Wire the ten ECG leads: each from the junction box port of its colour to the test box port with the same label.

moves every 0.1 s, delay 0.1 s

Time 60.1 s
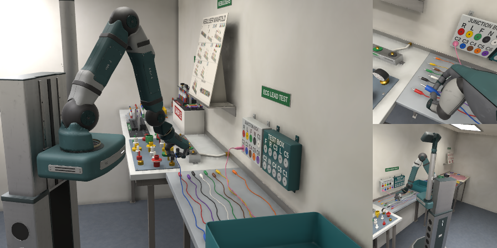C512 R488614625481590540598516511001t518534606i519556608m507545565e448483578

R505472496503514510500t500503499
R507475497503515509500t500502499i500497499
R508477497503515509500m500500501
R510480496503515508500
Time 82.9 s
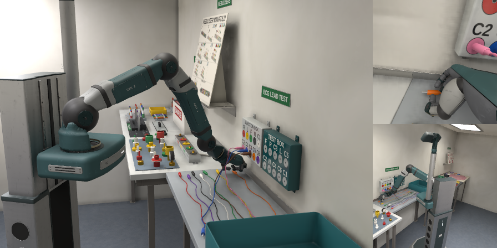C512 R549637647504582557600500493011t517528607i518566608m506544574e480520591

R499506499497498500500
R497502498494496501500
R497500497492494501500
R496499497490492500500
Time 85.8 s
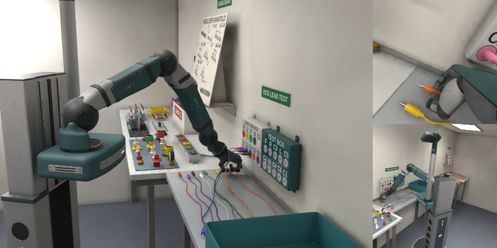C512 R544637643495593537599500513001t518534606i519556608m506544569e478516590

R468466491508509506500t500503498i501496498m500500497
R472464490509512508500t500504498
R479464489508513509500t500505497i501495497m500501498
R487465489507513509500t501506497i501494497m500501498
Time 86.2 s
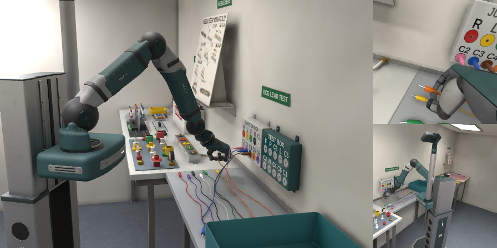C512 R530620639493587549600509498001t518534606i519556608m506544565e466497584

R493467489507514510500t501507497i501493497m500501498
R496470489506514510500
R498472488506514510500
R500474487505515509500t500506497i501494497
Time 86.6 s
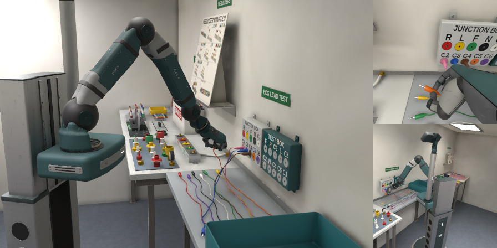C512 R527606635493581558595523480001t518534606i519555608m506545563e458488577

R501477486505515509500i501495497
R501481485505515509500t500505498i501496498
R501484484505515508500t500503499i500497499
R501487483505515507500m500500501
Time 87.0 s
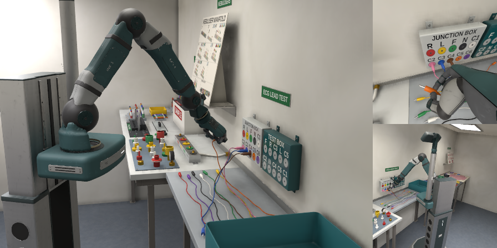C512 R527597629497575566584538462001t517534606i519556608m506545563e452483571

R501489482505515507500m500499502
R501491482505516507500i501497498
R501494481505516507500
R502497480505516507500
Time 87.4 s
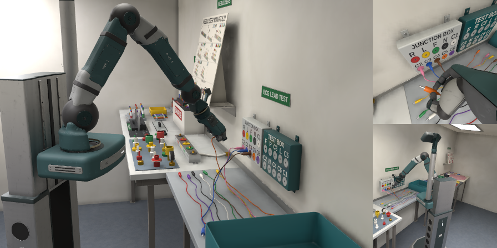C512 R528592622505569572569549447001t517534607i519556608m506544565e449480567

R503499480505516506500
R505500480505516506500
R506501480504516506500
R508502480504516506500
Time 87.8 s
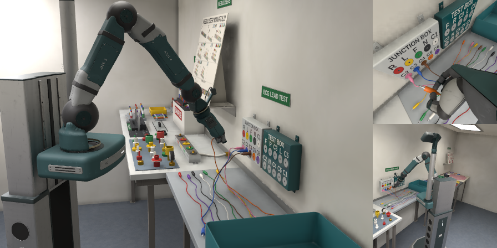C512 R529592615515565574553558438001t517534607i519556608m506544565e448479565

R511504481505516505500
R514508481505517505500
R519512482504517505500t501504498m500500501
R523519483504515504500
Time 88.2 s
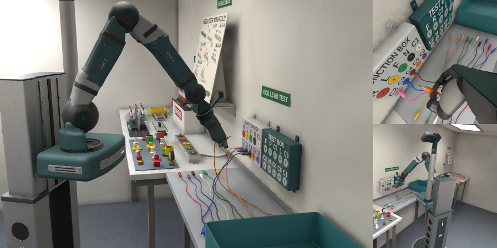C512 R535594606530562573529567432001t517534607i519556608m506544565e453481564

R525527485503512503500i500496498
R523530488502509502500t501505498m500501499
R517526492501505501500t501506497i501495497m500501498
R510518494i501494497m500501498
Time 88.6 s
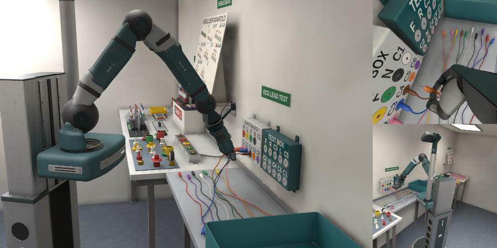C512 R545605601539560570514571431001t518534607i519556608m506545565e464488566

R505508496500501499500i501495497m500500498
R501502498t500503499i500497499
Rm500500501
hold
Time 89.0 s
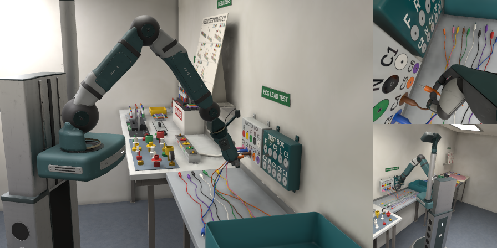C512 R547609600540560569514571431001t518534607i519556608m506545563e466490566

Rt501504498i501496498m500499502
Rt501506497i501494497
Rt501507496i501493496m500500499
hold
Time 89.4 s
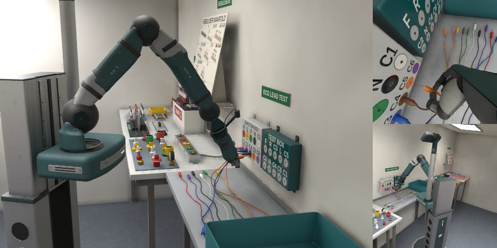C512 R547609600540560569514571431001t518534607i519556608m506544565e466490566

hold
R502500501499499502500t500508497
R504501502498498504500
R505502502497497505500
